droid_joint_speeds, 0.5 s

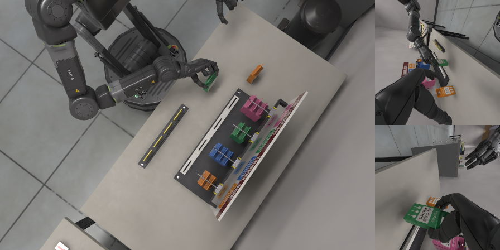R joints 29 32 -64 108 17 -37 -34, 441 -13 121, 75 1 -67, -1 100 0, 50, tips 15 14 124, 24 79 125, 6 79 125, -10 42 56, -22 42 51. L joints 6 81 -36 130 67 -20 -60, 358 243 202, 66 0 -75, 0 100 0, 96, tips 15 12 123, 24 -106 124, 7 -107 125, -10 -40 65, -21 -39 59. Torso joints 393. Base. Camera 572 -341 1302, -8 11 -99, 80 60 0

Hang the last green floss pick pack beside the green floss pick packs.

[0.54, 0.28, -0.16, -0.23, 0.81, 0.25, -0.34, 0.63, 0.000, 0.000, 0.000, 0.000, 0.000, 0.000, 0.000, 0.000, 0.000, 0.000, 0.000, 0.000, 0.000, 0.000, 0.000, 0.00, 0.00, 0.00, 0.00, 0.00, 0.01, 0.00, 0.00, 0.000, 0.000, 0.000, 0.000, 0.000, 0.000, 0.000, 0.000, 0.000, 0.000, 0.000, 0.000, 0.000, 0.000, 0.000, 0.000, 0.000, 0.000, 0.000]
